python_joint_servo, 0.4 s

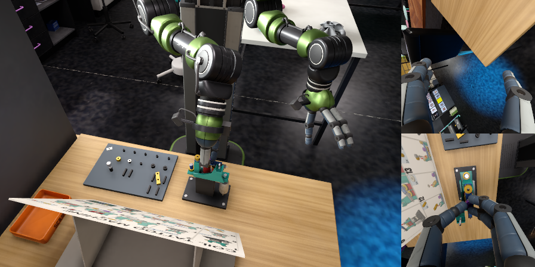R joints -39 22 78 -25 -72 -137, 546 105 1023, -5 1 -100, -100 4 5, 0, tips 0 -10 144, 12 9 146, -12 6 146. L joints 29 -16 118 0 -97 0, 413 404 1008, 61 33 -72, -63 -34 -69, 126, tips 0 75 145, 12 -74 147, -12 -74 147. Torso joints 816. Base. Camera 952 165 1533, -68 -13 -72, -20 98 1
right.servo_j([-0.679, 0.389, 1.364, -0.428, -1.263, -2.391])
right.gripper.move(0.000)
right.move_thumb(0.000, -0.010, 0.144)
right.move_index(0.012, 0.009, 0.146)
right.move_middle(-0.012, 0.006, 0.146)
left.servo_j([0.503, -0.286, 2.058, -0.002, -1.699, -0.004])
left.gripper.move(0.126)
left.move_thumb(0.000, 0.075, 0.145)
left.move_index(0.012, -0.074, 0.147)
left.move_middle(-0.012, -0.074, 0.147)
torso.move(0.816)
base.move(0.000, 0.000, 0.000)

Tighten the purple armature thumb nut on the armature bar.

right.servo_j([-0.714, 0.523, 1.154, -0.649, -1.699, -1.564])
right.move_thumb(0.000, -0.002, 0.141)
right.move_index(0.012, 0.002, 0.143)
right.move_middle(-0.012, 0.000, 0.144)
left.servo_j([0.504, -0.288, 2.059, -0.002, -1.699, -0.005])
